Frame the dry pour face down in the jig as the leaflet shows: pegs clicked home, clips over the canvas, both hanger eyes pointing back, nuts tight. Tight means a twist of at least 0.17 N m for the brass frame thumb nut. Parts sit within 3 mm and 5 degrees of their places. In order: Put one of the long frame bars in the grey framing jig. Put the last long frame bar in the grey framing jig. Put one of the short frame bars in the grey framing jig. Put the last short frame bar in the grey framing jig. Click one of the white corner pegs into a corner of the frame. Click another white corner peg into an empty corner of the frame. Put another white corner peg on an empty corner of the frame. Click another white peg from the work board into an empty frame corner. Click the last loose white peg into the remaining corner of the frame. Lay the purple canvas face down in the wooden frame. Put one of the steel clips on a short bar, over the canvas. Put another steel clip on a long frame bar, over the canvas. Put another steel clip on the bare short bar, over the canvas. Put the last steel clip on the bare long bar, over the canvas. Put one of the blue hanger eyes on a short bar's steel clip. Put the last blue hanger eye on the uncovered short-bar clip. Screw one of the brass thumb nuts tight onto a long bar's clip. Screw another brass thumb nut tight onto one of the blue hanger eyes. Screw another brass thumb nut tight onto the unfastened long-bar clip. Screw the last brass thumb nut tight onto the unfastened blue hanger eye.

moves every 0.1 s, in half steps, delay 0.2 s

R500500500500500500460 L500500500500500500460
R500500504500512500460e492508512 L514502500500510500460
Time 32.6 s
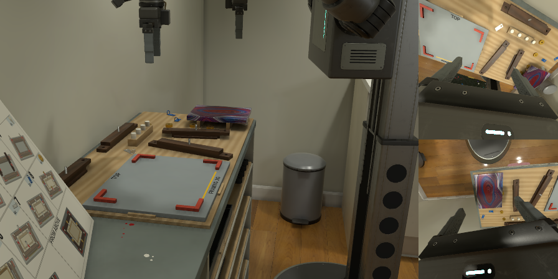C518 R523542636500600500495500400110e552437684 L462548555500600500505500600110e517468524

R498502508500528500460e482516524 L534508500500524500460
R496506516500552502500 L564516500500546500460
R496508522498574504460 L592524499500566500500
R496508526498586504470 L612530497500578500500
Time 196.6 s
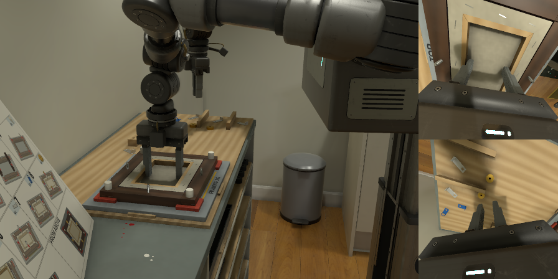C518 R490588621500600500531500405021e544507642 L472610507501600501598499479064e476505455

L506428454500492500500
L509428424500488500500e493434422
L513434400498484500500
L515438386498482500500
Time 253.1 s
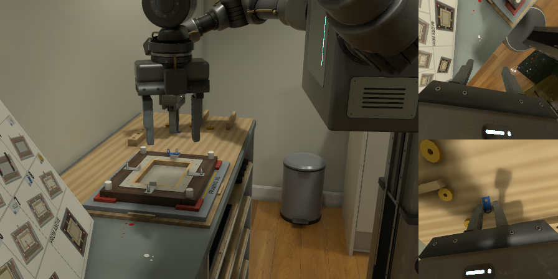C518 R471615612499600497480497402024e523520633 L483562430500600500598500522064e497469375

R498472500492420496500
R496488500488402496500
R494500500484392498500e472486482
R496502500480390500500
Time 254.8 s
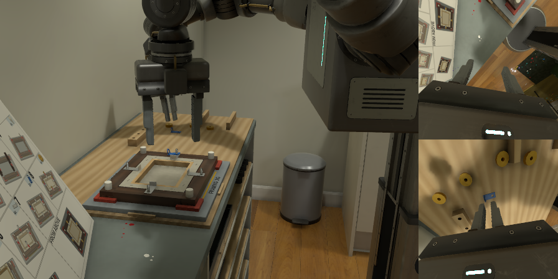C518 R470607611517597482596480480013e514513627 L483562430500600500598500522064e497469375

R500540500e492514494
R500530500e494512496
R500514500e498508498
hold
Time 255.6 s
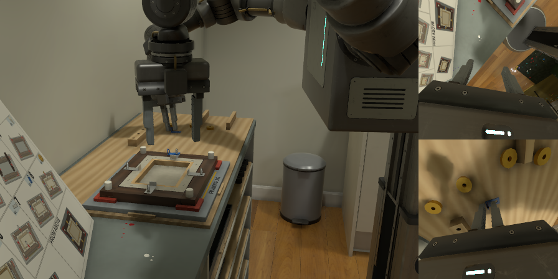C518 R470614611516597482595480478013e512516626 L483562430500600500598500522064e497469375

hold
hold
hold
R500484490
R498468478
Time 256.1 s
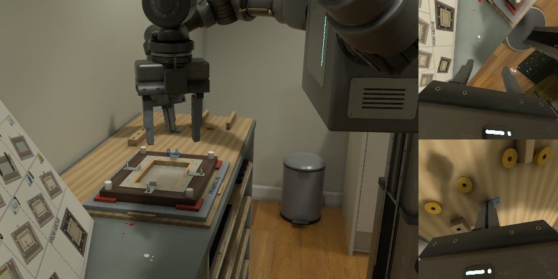C518 R470615611517597482595479478003e512516626 L483562430500600500598500522064e497469375

R496458450
R495456420
R491466390
R489476374
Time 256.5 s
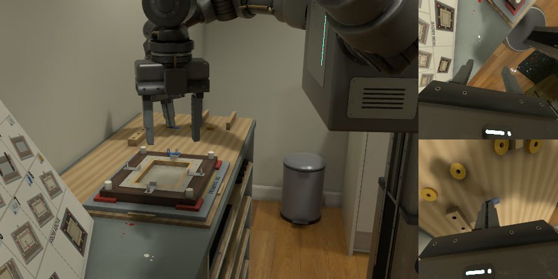C518 R469607602516597482595480478003e512513625 L483562431500600500598500522064e497469375

R487484364e454494460
R487486362e448494450
R489486362500498500500e444496444
R491486364e442500432
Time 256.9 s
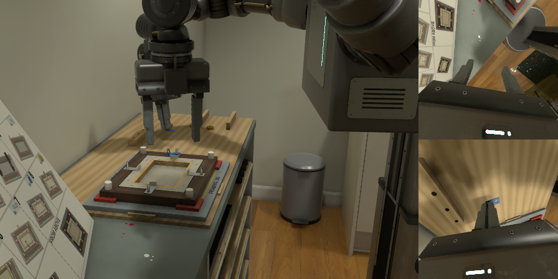C518 R467603575516597482595480478003e503511617 L483562430500600500598500522064e497469375

R489484364e443500426
R489486364e445502422
R489486364e447500416
R489484364e449498408
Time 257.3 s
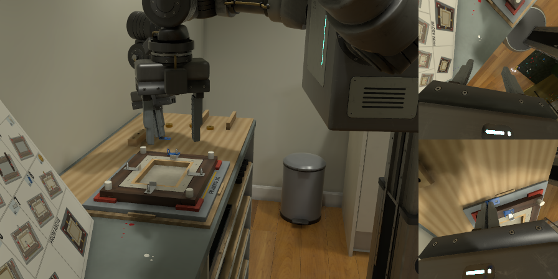C518 R465601547517597483596480478003e492512602 L483562430500600500598500522064e497470375

R489484362e451498400
R489486362e457500394
R489486362498498500500e465498386
R489486364e473498380
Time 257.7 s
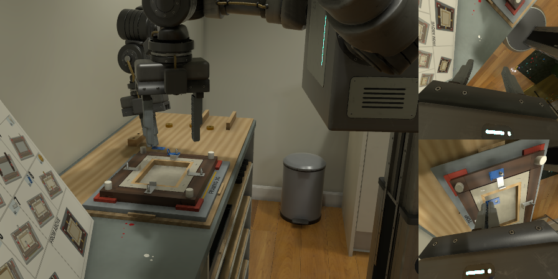C518 R463597519517597482595480478003e482511581 L483562430500600500598500522064e497469375

R489484364e479498378
R491488370e489496376
R491496386
R493504412
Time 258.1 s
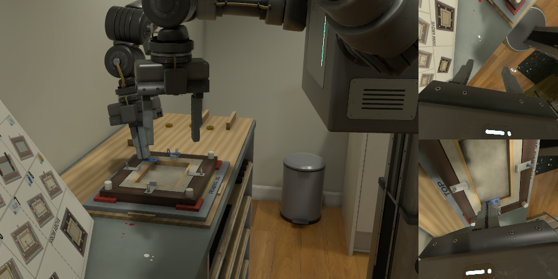C518 R461595495518597482596479479003e478511562 L483562430500600500598500522064e497469375

R494510448
R498514478
R500510496
hold
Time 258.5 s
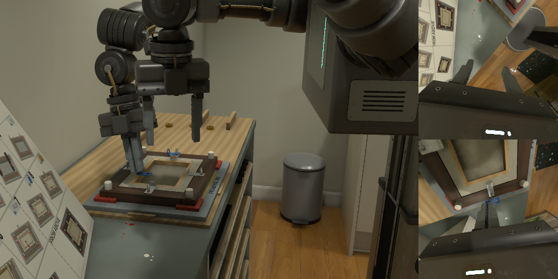C518 R460596478517597482596479479003e478512543 L483562430500600500598500522064e498470375

hold
hold
hold
hold
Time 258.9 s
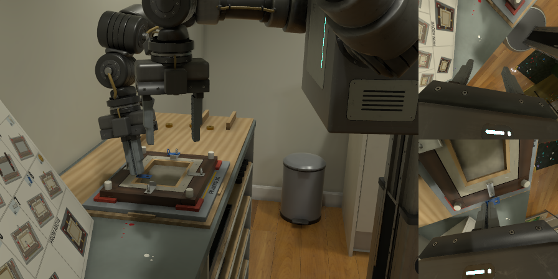C518 R460597478517597482596479479003e478513542 L483562430500600500598500522064e498470375

hold
hold
hold
R500506502
R500514504
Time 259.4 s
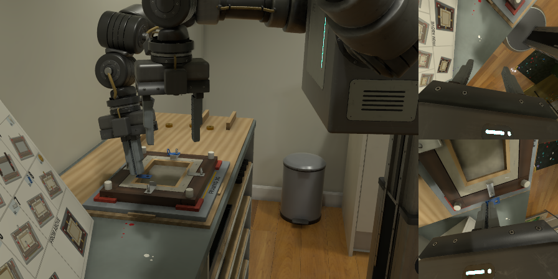C518 R460597478517597482596479479003e478513542 L483562430500600500598500522064e498470375

R500522504498500500500
R500524504
R500520502
R500516502
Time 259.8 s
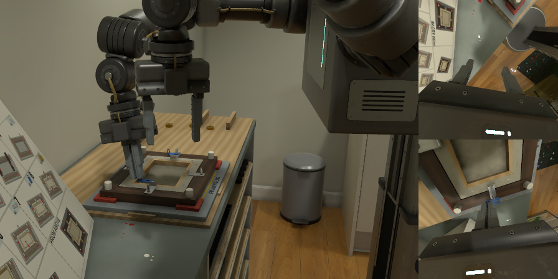C518 R460601479517597481596479480003e478515543 L483562430500600500598500522064e498470375

hold
R500504500
hold
hold
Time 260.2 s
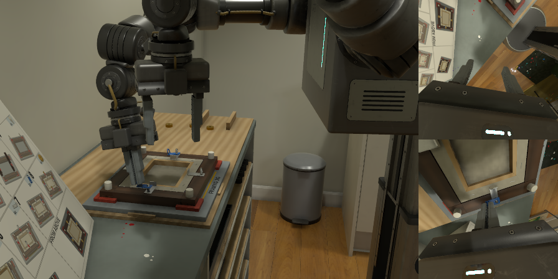C518 R460603479517597481596479480003e478517543 L483562430500600500598500522064e498470375

hold
R500502500
R500506500
R500512500
R500512500500500500510
R500508500
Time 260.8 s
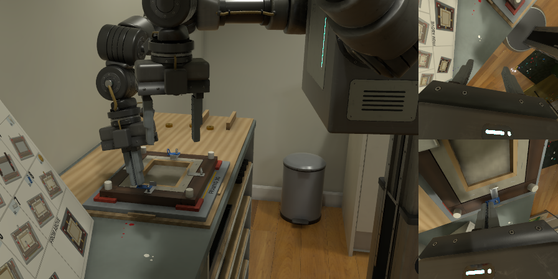C518 R460604479517597481596479480003e478517543 L483562430500600500598500522064e498470375

hold
hold
hold
hold
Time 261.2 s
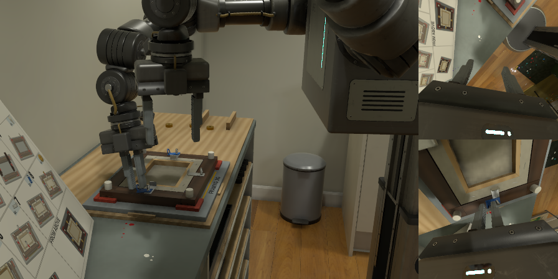C518 R460605479517597481596479480013e478519543 L483562430500600500598500522064e498470375

R502480502
R502460506500498502525
R506446524500496502500
R514448546500494502500
R523464576502488504500
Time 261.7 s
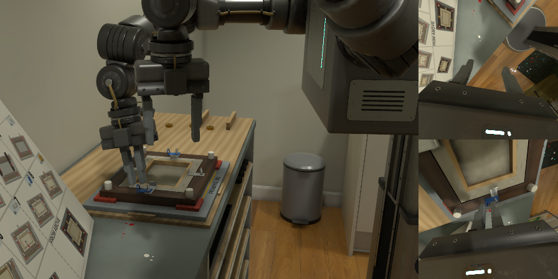C518 R460601479517597481596480480013e478516544 L483562430500600500598500522064e498470375

R531488602502484506500e505478602
R535504620502480506500e511484618
R539512628502480506500e521490618
R541516632502480506500
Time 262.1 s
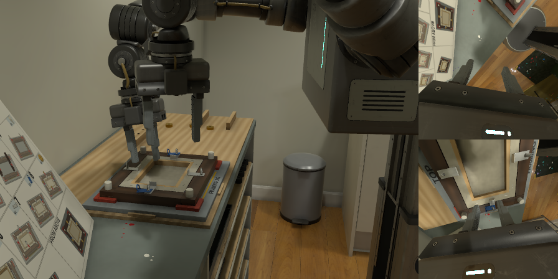C518 R464594493514597483598483487038e478510559 L483562430500600500598500522064e497469375

R539512630502480506500
R539512628504478506500
R539514628504478506500
R539514628504478506500e555496600
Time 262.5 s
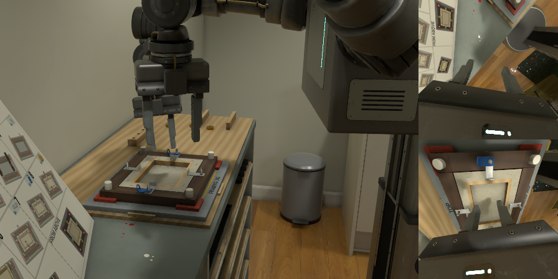C518 R473597524511598486599489503038e486509590 L483562430500600500598500522064e497470375

R539514632504480506500e565494602
R539514628504480506500
R541514628504480506500
R539512628504478506500
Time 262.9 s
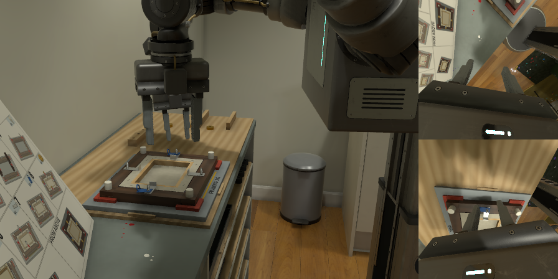C518 R479600547509599490598493516038e495508606 L483562430500600500598500522064e497469375

R539514630506478506500
R539514630506480506500e597506575
R539514630504480506500e604506567
R539514630504478504500e606508561
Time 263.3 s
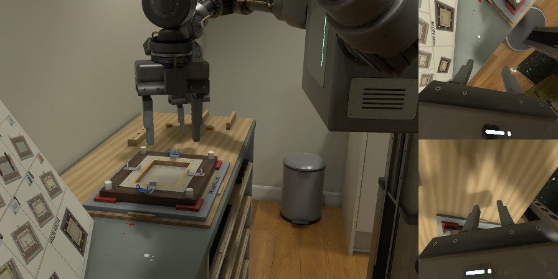C518 R487603574505600493595497531038e513510626 L483562430500600500598500522064e497469375

R539514630506478504500e608514555
R539514624506480506500e604514543
R537512616506482504500
R525508586504486504500
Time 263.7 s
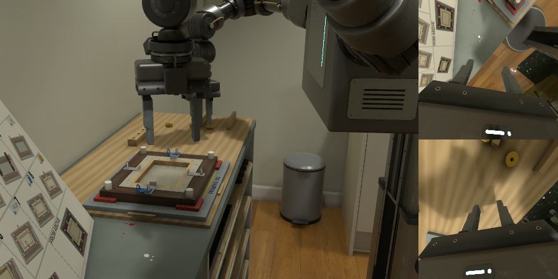C518 R496606604502600497589499546038e540513641 L483562430500600500598500522064e497470375

R518506558504490502500
R508502528
hold
hold
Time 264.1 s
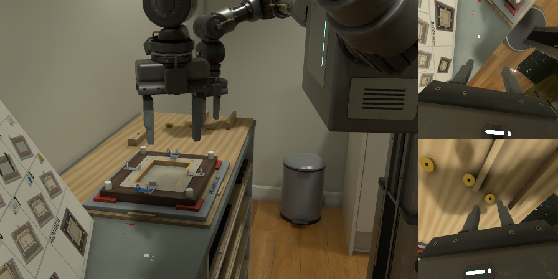C518 R501608620500600499584500554038e551515645 L483562431500600500598500522064e497469375

hold
hold
R500518498
R500534496
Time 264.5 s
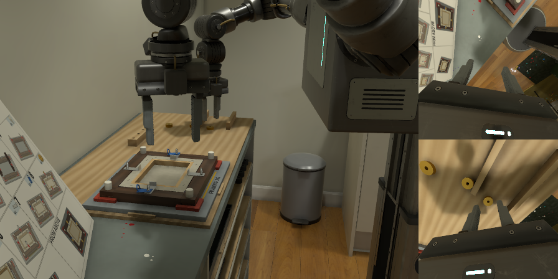C518 R501608620500600500584500554038e550515645 L483562430500600500598500522064e497469375

R500540498
R500534498
R500520498
hold
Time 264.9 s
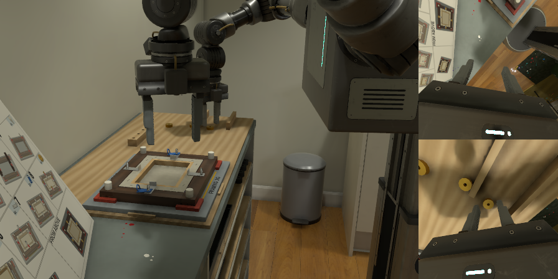C518 R501614620500600500584500554038e548517644 L483562430500600500598500522064e497469375

R500500500
R500500500500500500462
hold
hold
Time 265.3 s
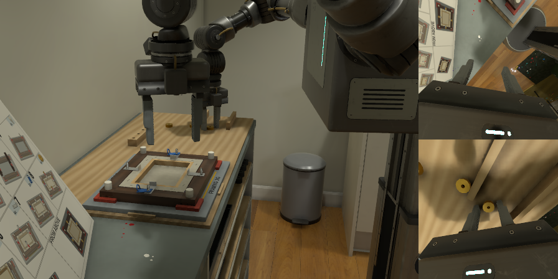C518 R501616620500600500584500554038e548517644 L483562430500600500598500522064e497469375

hold
hold
hold
R494492488500488500500
R486484472500474500500
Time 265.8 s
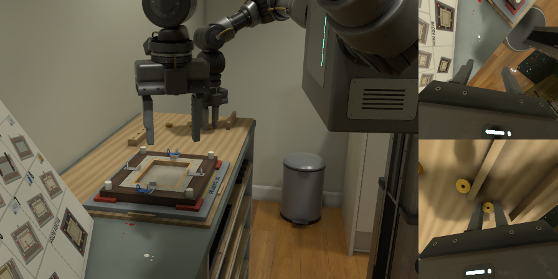C518 R501616620500600500584500554024e548517644 L483562430500600500598500522064e497469375

R472476448500452500500
R461472424500430500500e430480476
R449474400500408500500e404472463
R443478388500396500500e390474449
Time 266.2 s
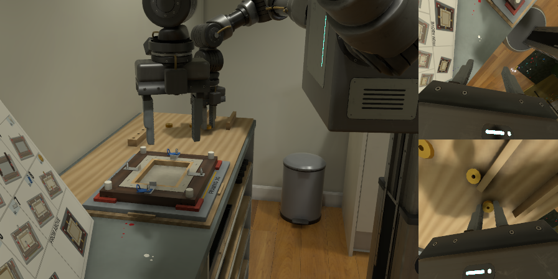C518 R497612612500600500568500573024e539515641 L483562431500600500598500522064e497469375

R439480380500390500500e384478437
R439480380500388500500e389480429
R439478382498390500500e395478419
R441480382498388500500e401478411
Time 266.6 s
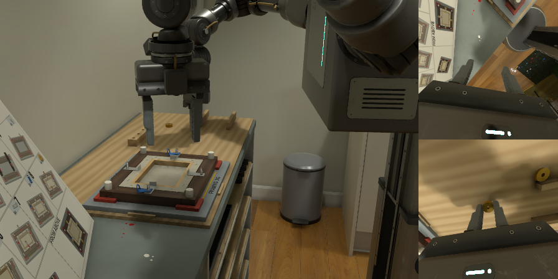C518 R487609592500600500511500599024e522511632 L483562430500600500598500522064e497469375

R439480380498388500500e407478403
R439480380500390500500e413478395
R439480380500390500500e421480389
R439480382500388500500e431476386
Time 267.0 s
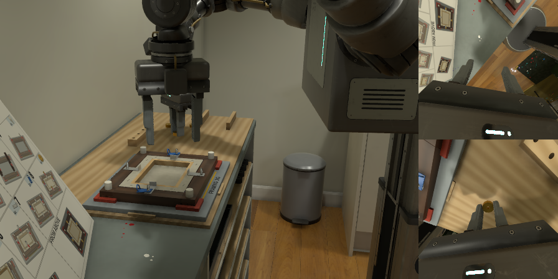C518 R475604568500600500437500578024e502506614 L483562430500600500598500522064e497469375

R439480382498388502500e441478382
R441480384498390502500e453474384
R441480382498390502500
R443484388500394500500
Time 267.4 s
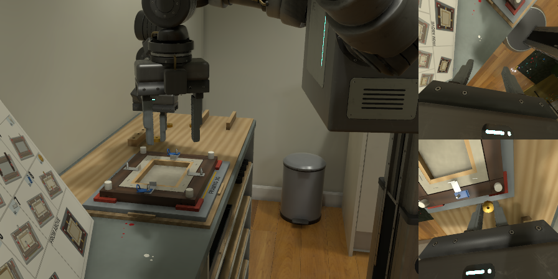C518 R461600540500600500400500500024e485500584 L483562430500600500598500522064e497469375

R451492404500410500500
R461500426500430502500
R478510456498456502500
R490512482498478502500
